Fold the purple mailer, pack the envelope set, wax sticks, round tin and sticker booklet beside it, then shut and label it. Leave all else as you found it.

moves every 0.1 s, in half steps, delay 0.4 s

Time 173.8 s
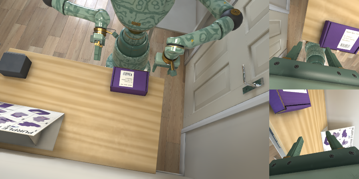C566 R472703374492550414495414450069e409675447 L557695358500600500401500511070e620631392

done
